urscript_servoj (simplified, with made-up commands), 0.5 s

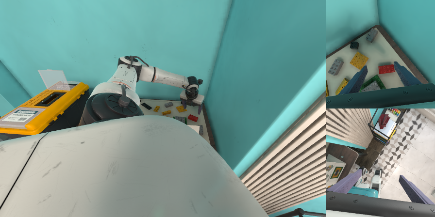R joints 133 39 -97 110 -51 98 -108, 343 -144 419, 0 0 -100, 0 -100 0, 128. L joints 57 83 -78 87 -112 54 53, 458 617 84, 30 26 -92, 65 -76 0, 90. Torso joints 379. Base. Head 73 40. Camera 94 82 608, 22 74 -64, 96 -29 0
right: servoj([2.3273, 0.6800, -1.6930, 1.9239, -0.8972, 1.7031, -1.8885])
right: rq_move(0)
left: servoj([0.9964, 1.4556, -1.3536, 1.5116, -1.9619, 0.9396, 0.9322])
left: rq_move(75)
set_torso([0.379])
set_base([0.000, 0.000, 0.0000])
set_head([1.2805, 0.6942])

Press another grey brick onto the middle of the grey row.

right: servoj([2.3291, 0.6791, -1.6919, 1.9197, -0.8947, 1.7067, -1.8901])
left: servoj([0.9834, 1.2894, -1.3911, 1.0221, -1.6534, 0.4936, 0.2328])
set_torso([0.377])
